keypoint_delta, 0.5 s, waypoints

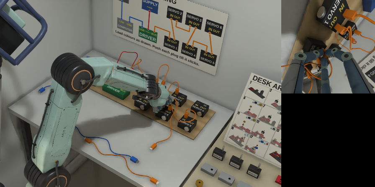R 156 1078 1255, 35 75 56, 39 -66 64, 17, tips 0 -22 145, 12 -6 143, -11 -7 142. Base. Camera 1152, 3 64 77, 100 -5 0

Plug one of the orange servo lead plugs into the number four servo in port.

R501513501493510489505491509t500500500i466494476m533496477 B500500500
